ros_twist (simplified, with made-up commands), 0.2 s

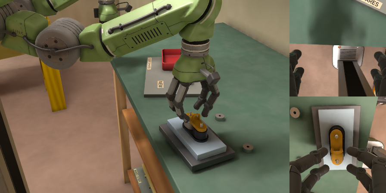R 448 -365 90, 0 0 -100, -100 -9 0, 33, tips 18 -25 147, 18 24 147, -18 24 147, -18 -25 147. L 356 154 96, 0 0 -100, 0 -100 0, 126, tips 18 74 147, 18 -74 147, -18 -74 147, -18 74 147. Base. Camera 168 -927 491, 24 83 -50, 95 -30 -3

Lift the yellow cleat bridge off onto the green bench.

right_twist: {linear: {x: 0.000, y: 0.001, z: -0.008}, angular: {x: 0.00, y: 0.00, z: 0.00}}
right_gripper: {position: 0.032}
right_thumb: {thumb_x: 0.000, thumb_y: 0.000, thumb_z: 0.000}
right_index: {index_x: 0.000, index_y: 0.000, index_z: 0.000}
right_middle: {middle_x: 0.000, middle_y: 0.000, middle_z: 0.000}
right_ring: {ring_x: 0.000, ring_y: 0.000, ring_z: 0.000}
left_twist: {linear: {x: 0.000, y: 0.000, z: 0.000}, angular: {x: 0.00, y: 0.00, z: 0.00}}
left_gripper: {position: 0.126}
left_thumb: {thumb_x: 0.000, thumb_y: 0.000, thumb_z: 0.000}
left_index: {index_x: 0.000, index_y: 0.000, index_z: 0.000}
left_middle: {middle_x: 0.000, middle_y: 0.000, middle_z: 0.000}
left_ring: {ring_x: 0.000, ring_y: 0.000, ring_z: 0.000}
cmd_vel: {linear: {x: 0.000, y: 0.000}, angular: {z: 0.00}}
